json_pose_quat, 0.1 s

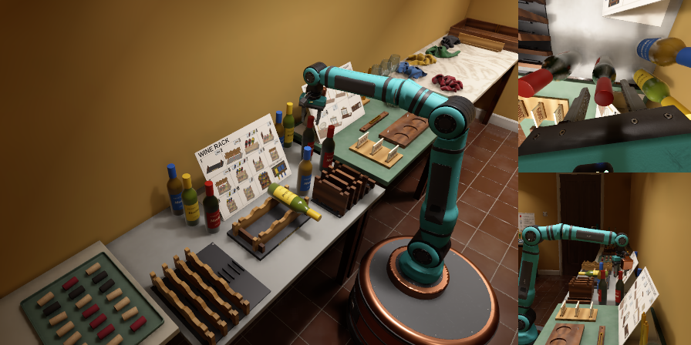R 715 72 216, 0 0 -100, 90 43 0, 56. Base. Camera -187 1205 1085, 57 -52 -64, -67 -75 1
{"arm": {"position": [0.715, 0.072, 0.216], "rotation": [0.001, 0.536, 0.844, 0.001], "gripper": 0.056}, "base": [0.000, 0.000, 0.000]}

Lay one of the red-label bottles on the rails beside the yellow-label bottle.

{"arm": {"position": [0.715, 0.072, 0.199], "rotation": [0.000, 0.536, 0.844, 0.000], "gripper": 0.016}}
